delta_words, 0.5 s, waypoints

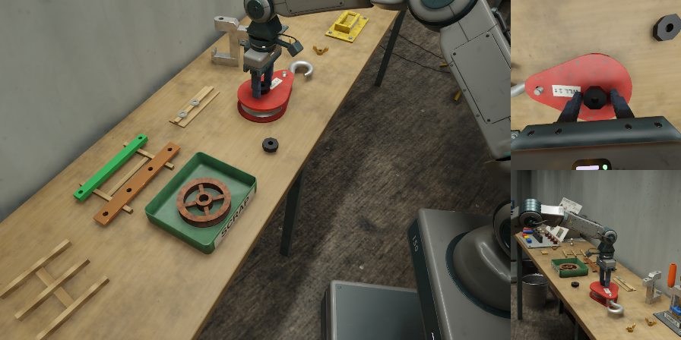R 24 572 754, 0 100 1, -50 1 -87, 50. Camera 639, 1 77 64, 100 -1 0

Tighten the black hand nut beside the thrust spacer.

R down 1 away 1 tipnear 1 ccw 65 tipright 1
